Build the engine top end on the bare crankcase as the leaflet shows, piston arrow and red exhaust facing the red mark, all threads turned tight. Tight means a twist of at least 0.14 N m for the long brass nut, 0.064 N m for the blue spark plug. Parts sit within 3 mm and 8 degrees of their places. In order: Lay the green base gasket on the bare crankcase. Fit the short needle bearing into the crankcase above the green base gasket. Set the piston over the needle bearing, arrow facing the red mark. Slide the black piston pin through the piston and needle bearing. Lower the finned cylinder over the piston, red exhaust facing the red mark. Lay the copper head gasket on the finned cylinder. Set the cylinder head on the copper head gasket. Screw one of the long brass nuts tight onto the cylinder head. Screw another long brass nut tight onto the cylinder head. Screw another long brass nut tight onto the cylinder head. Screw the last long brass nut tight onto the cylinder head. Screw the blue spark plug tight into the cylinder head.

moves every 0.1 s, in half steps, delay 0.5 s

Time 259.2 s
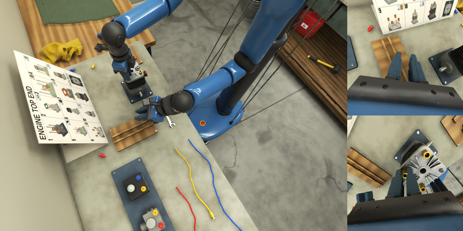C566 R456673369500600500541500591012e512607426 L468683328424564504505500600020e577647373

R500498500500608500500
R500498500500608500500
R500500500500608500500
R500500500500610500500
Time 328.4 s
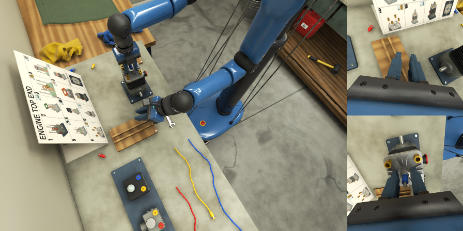C566 R459673379500600500576500565029e517618434 L468683328424564504505500600020e577647373

R502500501500496500500
hold
R500500500500500500483
hold
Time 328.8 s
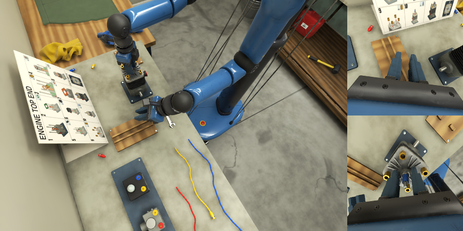C566 R459673379500600500513500599029e517618434 L468683328424564504505500600020e577647373

hold
hold
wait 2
R501498498498506499500
R501498498498540499492
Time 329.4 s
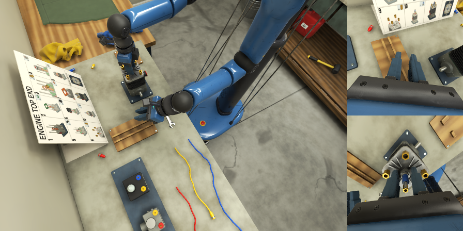C566 R459673379500600500511500599029e517618434 L468683328424564504505500600020e577647373

R501498498500578500500
R501498498500596500500
R501498498500600500500
R501498498500602500500
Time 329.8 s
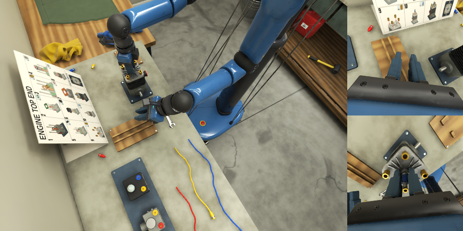C566 R459673379500600500512499599019e517618434 L468683328424564504505500600020e577647373

R501498498500602500500
R501498498500602500500
R501498498500602500500
R501498498500602500500
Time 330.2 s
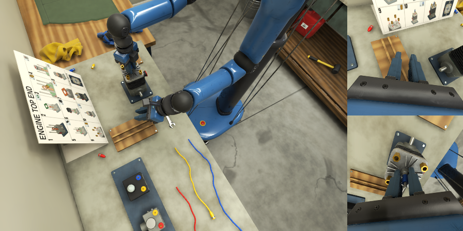C566 R459673379501600500565500576019e517618434 L468683328424564504505500600020e577647373

R501498498500600500500
R501498498500600500500
R501498498501602498500
R501498498501602498500
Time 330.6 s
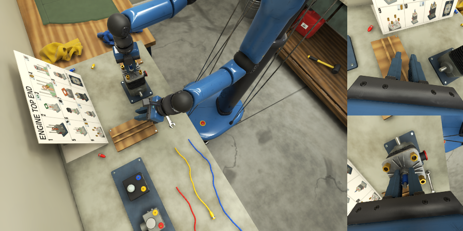C566 R459673379500600499600500499019e517619434 L468683328424564504505500600020e577647373

R501498498500596500500
R501498498500562500500
R503498499500526500500
hold
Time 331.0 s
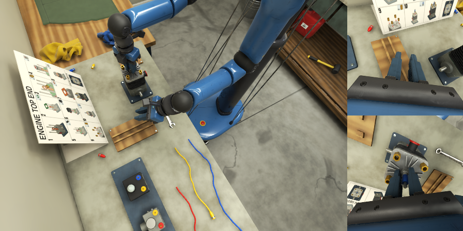C566 R459673379500600499578500437019e518619434 L468683328424564504505500600020e577647373

hold
R503498499500504500510
R503498499501504498509
hold
